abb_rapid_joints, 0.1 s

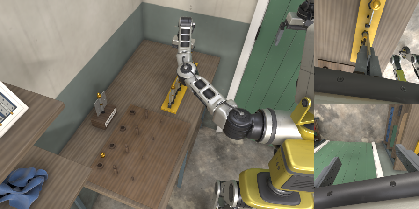R joints 151 -1 -126 61 -23 99 -134, 404 -5 477, 0 0 -100, 0 100 0, 110. L joints 90 41 -68 42 -107 105 -16, 565 431 229, -1 0 -100, -25 -97 0, 3. Torso joints 432. Base. Camera -503 453 1082, 65 7 -76, 11 -99 0
T_ROB_R: MoveAbsJ [151.4,-0.9,-126.5,61.1,-22.6,99.4,-133.9], vmax, fine, tool0;
T_ROB_R: g_MoveTo 110.0;
T_ROB_L: MoveAbsJ [89.7,41.4,-67.9,42.2,-106.6,104.7,-16.1], vmax, fine, tool0;
T_ROB_L: g_MoveTo 2.6;
Set_torso [431.6];
Set_base [0.0,0.0,0.0];

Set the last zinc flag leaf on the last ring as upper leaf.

T_ROB_R: MoveAbsJ [151.3,-0.8,-126.5,61.2,-22.6,99.4,-133.9], vmax, fine, tool0;
T_ROB_L: MoveAbsJ [88.8,41.8,-68.0,42.7,-106.4,103.6,-16.1], vmax, fine, tool0;
T_ROB_L: g_MoveTo 0.0;
